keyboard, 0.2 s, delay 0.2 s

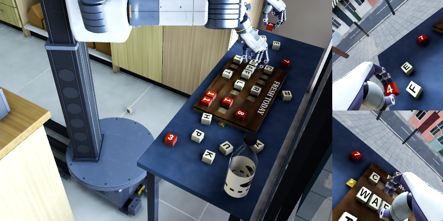R 355 757 1065, -1 100 -2, 86 0 -50, 39, tips 15 20 124, 24 73 125, 6 73 125, -10 41 65, -22 39 59. L 497 758 1363, 0 100 -1, -89 0 46, 25, tips 15 -26 124, 24 -66 125, 6 -66 124, -10 -40 59, -21 -40 53. Base. Camera 1588, 2 69 72, 100 -3 0

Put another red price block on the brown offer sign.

R> a5 r1 s45 e2 L> a21 s41 k1 x20 middle 0 0 1 little 0 -1 -2
